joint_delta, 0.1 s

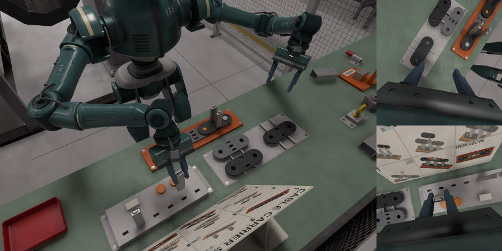R joints 81 38 -79 94 -116 82 56, 575 -169 134, 40 1 -91, 0 -100 -1, 25. L joints 52 59 -29 100 -90 102 -38, 467 315 188, 13 -36 -92, -94 -34 1, 70. Torso joints 407. Base. Camera 861 -312 746, -55 33 -77, 52 85 -1

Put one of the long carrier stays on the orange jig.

R510504507584505547568489 B500500500
